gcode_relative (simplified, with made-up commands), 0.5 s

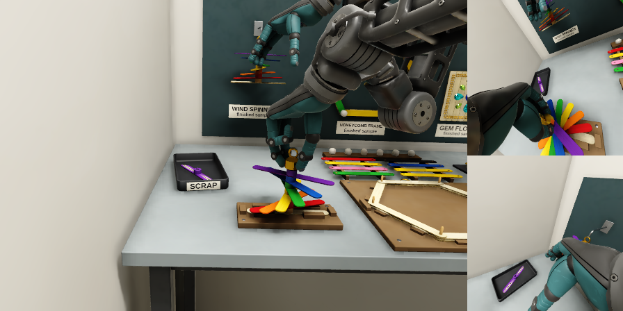R 466 -158 268, 29 26 -92, 67 -74 0, 96, tips 15 -12 123, 21 106 124, 4 106 125, -13 107 122. L 452 76 112, 0 1 -100, -63 78 1, 18, tips 15 -30 124, 24 -63 126, 6 -62 125, -10 -40 59. Camera 570 639 300, -3 -95 -31, -100 2 3

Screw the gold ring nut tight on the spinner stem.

T1 G91 G1 X0.0 Y0.1 Z0.0
T2 G91 G1 X0.9 Y0.5 Z1.0 A-0.1 B-0.1 C-34.4 S3.6
T2 M100 (thumb) 0.3 5.7 2.1
T2 M100 (index) 0.6 -2.2 1.2
T2 M100 (middle) 0.1 -3.5 2.4
T2 M100 (ring) 0.0 -2.8 -1.0
